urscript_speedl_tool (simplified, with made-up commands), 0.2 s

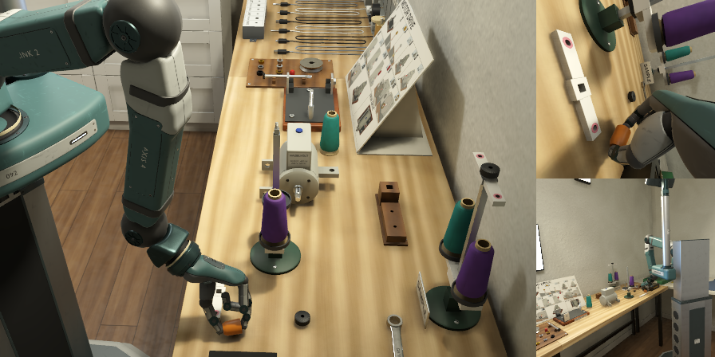R -63 824 676, 16 87 -47, 97 -6 22, 15, tips 15 25 124, 15 66 125, 7 45 63. Base. Camera 848, 0 60 80, 100 0 0

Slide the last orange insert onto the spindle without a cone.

speedl(in_tool([0.026, 0.087, -0.003, -0.29, -0.43, -0.45]), a=5)
rq_move(255)
set_thumb([0.000, 0.000, 0.000])
set_index([0.000, 0.000, 0.000])
set_middle([0.000, 0.000, 0.000])
set_base([0.000, 0.000, 0.00])
